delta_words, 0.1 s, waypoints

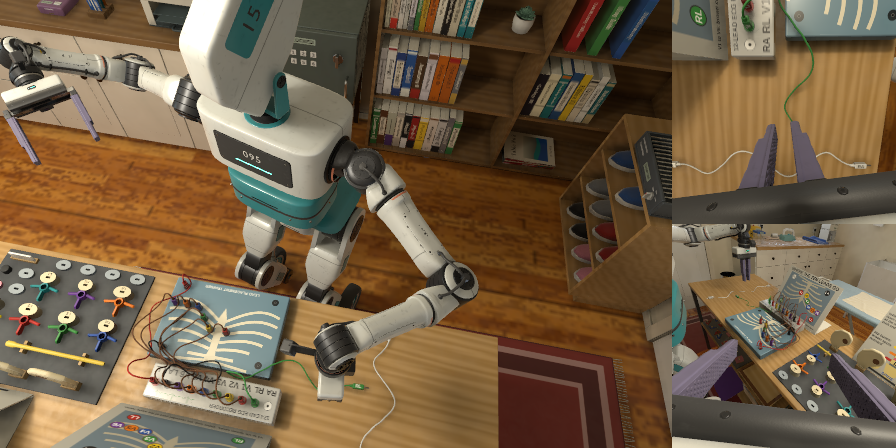R -630 793 711, 50 44 -74, -83 0 -56, 128. L 4 995 220, -4 100 0, 4 0 100, 20. Base. Camera 1145, 2 84 53, 100 -2 0

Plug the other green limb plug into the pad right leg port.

R right 1 L right 19 down 13 away 6 cw 1 tipright 9 B500500500
